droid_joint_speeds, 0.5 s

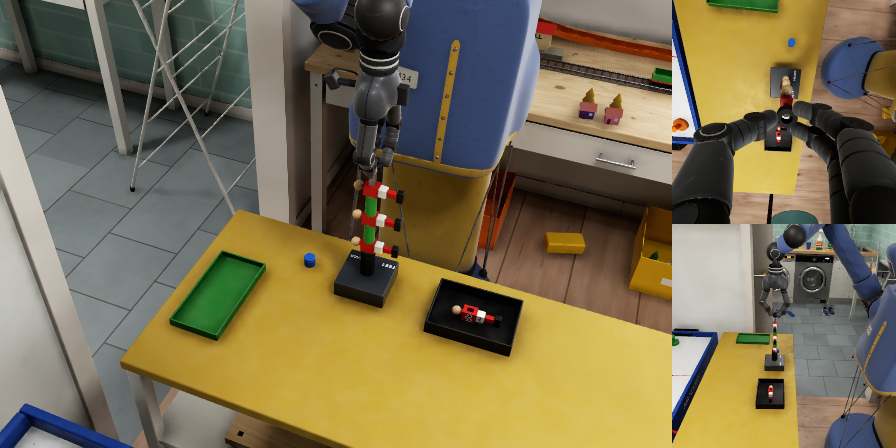R joints 145 15 -116 102 -69 50 -5, 651 34 308, 0 1 -100, -100 0 0, 16, tips 0 -19 175, 15 20 177, -15 20 177. Torso joints 503. Camera 1595 313 1042, -70 -26 -67, -36 93 2

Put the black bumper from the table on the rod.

[-0.01, 0.00, 0.00, 0.01, 0.01, -0.02, 0.01, 0.99, 0.000, 0.000, 0.000, 0.000, 0.000, 0.000, 0.000, 0.000, 0.000, 0.000]
